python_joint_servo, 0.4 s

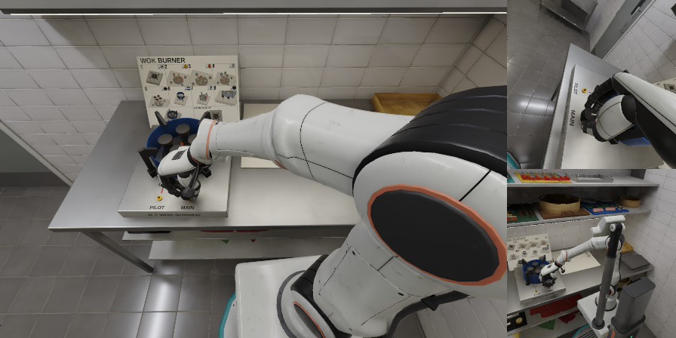R joints -33 -3 132 39 29 -76, 401 330 108, -1 1 -100, 45 89 0, 30, tips 21 39 176, 34 90 178, 9 91 178, -15 61 79, -31 59 72. Torso joints 512. Base. Camera 15 150 711, 60 -6 -80, -10 -100 0
arm.servo_j([-0.581, -0.054, 2.309, 0.689, 0.510, -1.327])
arm.gripper.move(0.030)
arm.move_thumb(0.021, 0.039, 0.176)
arm.move_index(0.034, 0.090, 0.178)
arm.move_middle(0.009, 0.091, 0.178)
arm.move_ring(-0.015, 0.061, 0.079)
arm.move_little(-0.031, 0.059, 0.072)
torso.move(0.512)
base.move(0.000, 0.000, 0.000)

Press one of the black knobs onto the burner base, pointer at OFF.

arm.servo_j([-0.576, -0.053, 2.308, 0.690, 0.513, -1.334])
arm.gripper.move(0.015)
arm.move_thumb(0.024, 0.074, 0.165)
arm.move_index(0.032, 0.074, 0.172)
arm.move_middle(0.008, 0.074, 0.171)
arm.move_little(-0.030, 0.059, 0.072)
